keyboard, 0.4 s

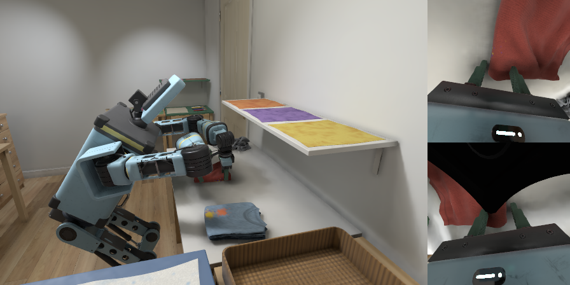R -75 560 1106, 27 93 25, 17 21 -96, 51. L 49 562 1129, 0 98 21, -16 -21 96, 51. Base. Camera 598, 0 33 95, 100 1 0

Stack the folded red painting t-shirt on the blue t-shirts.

R> f10 L> f10
